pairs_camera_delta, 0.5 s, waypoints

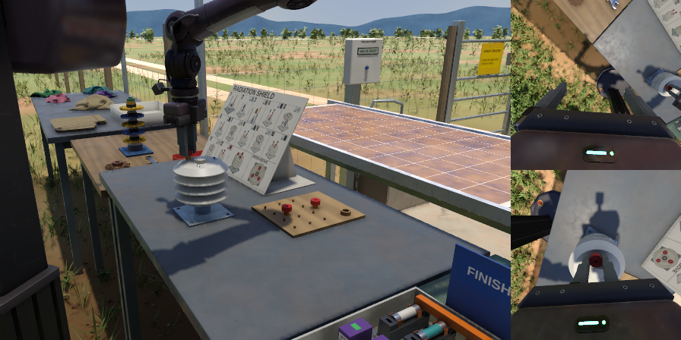R -167 -51 1023, 0 95 32, 48 -28 83, 23. L -527 -388 1160, 0 95 31, 94 10 -32, 110. Base. Camera 440, 0 -95 -32

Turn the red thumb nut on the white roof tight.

R: position x=-1 y=+0 z=-1 rotation rx=+0.1 ry=+62.3 rz=+20.7 grip=+15 | L: position x=+0 y=+0 z=+0 | base forward=+0 left=+0 turn_left=+0.0
